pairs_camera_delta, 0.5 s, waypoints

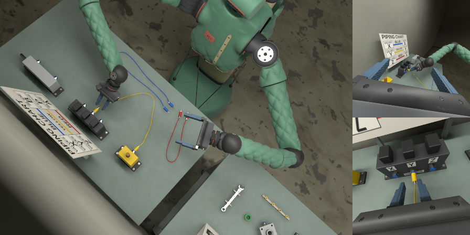R -384 -62 1599, -53 69 50, -76 -65 10, 31. L 27 45 1304, -95 -30 5, 30 -90 33, 110. Camera 1634, 11 -28 -95

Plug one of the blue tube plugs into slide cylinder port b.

R: position x=+127 y=-22 z=+3 rotation rx=+4.3 ry=-8.9 rz=-32.2 | L: position x=+0 y=+0 z=+0 rotation rx=+0.0 ry=+0.0 rz=+0.0
